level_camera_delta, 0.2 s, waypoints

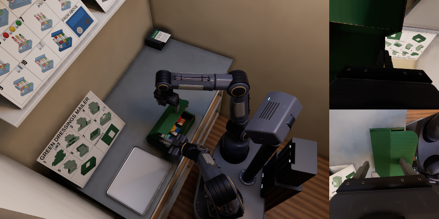R -88 1127 641, 1 100 0, 87 -1 -50, 89. L -127 1233 505, -84 26 48, -49 2 -87, 2. Base. Camera 1364, -8 87 48, 100 9 0

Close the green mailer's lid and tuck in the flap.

R507521496497500497489 L498499501498499500498 B500500500
